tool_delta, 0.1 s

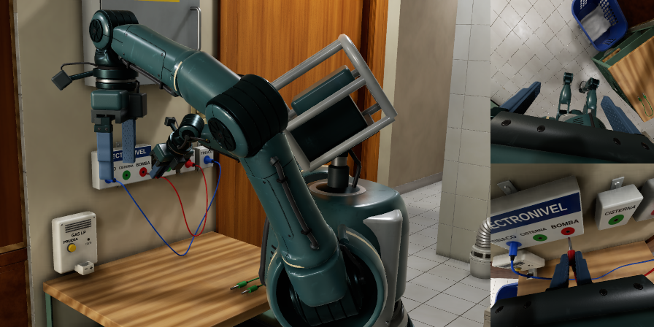R -246 422 1774, -52 71 48, 69 1 73, 13. L -200 222 997, 0 100 0, 10 0 99, 110. Base. Camera 690, 0 21 98, 100 -2 0

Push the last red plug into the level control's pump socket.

R506499506499501501487 B500500500
